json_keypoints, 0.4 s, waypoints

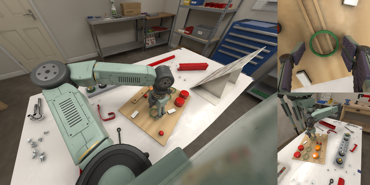R 426 -255 38, 0 0 -100, -100 -5 0, 72. Base. Head -29 48. Camera 225 -38 505, 59 -32 -74, -48 -88 0
{"arm": {"points": [425.9, -255.0, 158.2, 471.8, -252.4, 38.1, 379.5, -257.2, 38.3]}, "base": [0.0, 0.0, 0.000], "head": [-0.504, 0.834]}

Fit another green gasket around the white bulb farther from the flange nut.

{"arm": {"points": [425.7, -254.6, 148.1, 471.8, -252.3, 28.0, 379.5, -257.1, 28.1]}, "head": [-0.502, 0.833]}
